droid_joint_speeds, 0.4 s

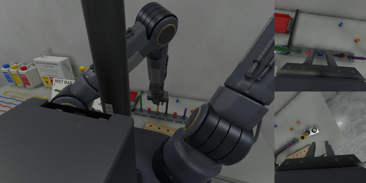R joints 11 21 -19 88 -12 63 5, 440 -439 280, 1 0 -100, -47 -88 -1, 32. L joints -64 69 -41 111 -42 -2 88, 478 -7 113, 52 2 -85, 4 -100 0, 39. Torso joints 568. Base. Camera -207 -102 613, 81 27 -52, 30 -95 -3

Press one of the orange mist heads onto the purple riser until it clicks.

[-0.04, 0.13, 0.02, -0.03, 0.01, -0.07, 0.09, 0.65, 0.05, -0.29, 0.08, 0.04, -0.07, 0.21, -0.11, 0.65, 0.000, 0.000, 0.000, 0.000]
